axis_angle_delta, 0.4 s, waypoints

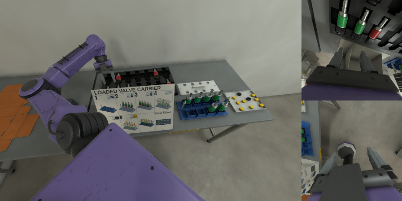R 459 -420 332, 0 0 -100, -33 -95 0, 94. L 324 549 176, -23 -34 -91, 83 -56 1, 51. Base. Head 38 56. Camera 106 44 668, 44 34 -83, 61 -79 0

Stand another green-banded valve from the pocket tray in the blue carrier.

right position: 0.1 0.0 0.0
left position: -2.1 6.2 -9.6; rotation: -0.66 0.55 -0.51 16.0
base: 0.0 0.0 0.0
head: -0.1 0.0
